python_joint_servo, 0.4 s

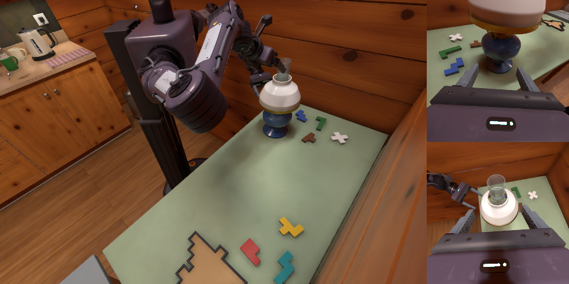R joints 111 57 -80 139 -64 -2 -47, 421 -41 1142, 50 52 -69, 72 -69 1, 100. L joints 74 78 -115 110 -1 30 -126, 443 166 886, 30 -87 -39, -94 -33 0, 80. Torso joints 718. Base. Camera 325 -776 1501, -15 69 -71, 99 10 -11
right.servo_j([1.941, 1.000, -1.394, 2.428, -1.109, -0.030, -0.819])
right.gripper.move(0.100)
left.servo_j([1.285, 1.361, -1.999, 1.924, -0.024, 0.521, -2.208])
left.gripper.move(0.080)
torso.move(0.718)
base.move(0.000, 0.000, 0.000)

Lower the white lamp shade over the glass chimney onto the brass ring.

finish()
